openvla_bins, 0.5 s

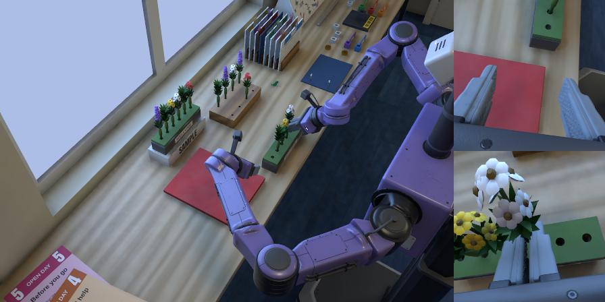R 219 -86 1543, -61 18 77, 51 -65 56, 9. L 59 43 1384, 35 2 94, 86 39 -33, 68. Base. Camera 1225, 1 -65 -76

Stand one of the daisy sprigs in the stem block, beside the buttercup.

128 130 130 128 128 128 19 128 128 128 128 128 128 185 128 128 128
